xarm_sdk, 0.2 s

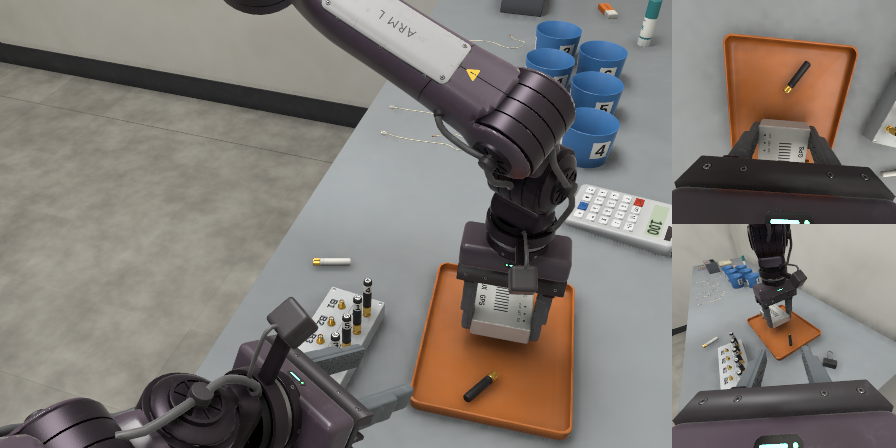R 553 95 138, 42 79 -44, 89 -47 0, 50. L 643 297 40, 0 0 -100, -100 -8 0, 64. Camera 664 -302 642, -27 73 -63, 94 34 0
right.set_servo_cartesian([553.0, 95.1, 138.5, 179.8, -63.9, 62.4])
right.set_gripper_position(384)
left.set_servo_cartesian([643.4, 297.3, 40.4, -179.8, 0.0, -85.1])
left.set_gripper_position(498)

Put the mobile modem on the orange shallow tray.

right.set_servo_cartesian([553.1, 94.9, 138.4, 179.9, -63.9, 62.4])
left.set_servo_cartesian([643.5, 297.7, 32.1, -179.8, 0.1, -85.1])
left.set_gripper_position(421)
